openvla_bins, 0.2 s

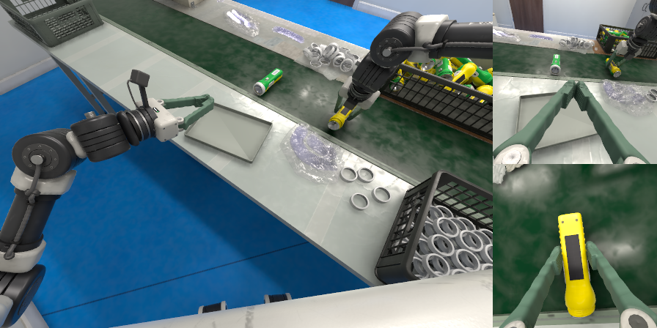R 357 -189 752, 17 16 97, 78 58 -23, 36. L -100 -158 536, 68 -44 59, 71 61 -36, 0. Camera 575, 0 -51 -86

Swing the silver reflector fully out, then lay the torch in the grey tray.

123 119 113 128 125 123 38 143 128 136 123 125 127 0
